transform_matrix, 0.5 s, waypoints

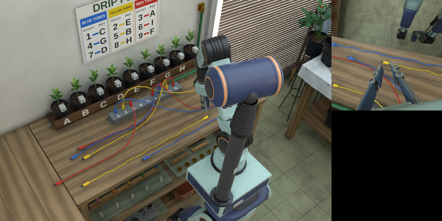R 383 -182 114, -8 -15 -99, -46 89 -10, 26. Base. Camera -536 780 1486, 54 -41 -73, -58 -82 4
matrix: -0.887 -0.456 -0.076 0.383 -0.442 0.885 -0.145 -0.182 0.134 -0.095 -0.986 0.114; gripper: 0.026
base: 0.000 0.000 0.000

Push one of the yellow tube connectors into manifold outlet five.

matrix: -0.516 -0.848 -0.117 0.383 -0.729 0.507 -0.461 -0.186 0.450 -0.153 -0.880 0.089
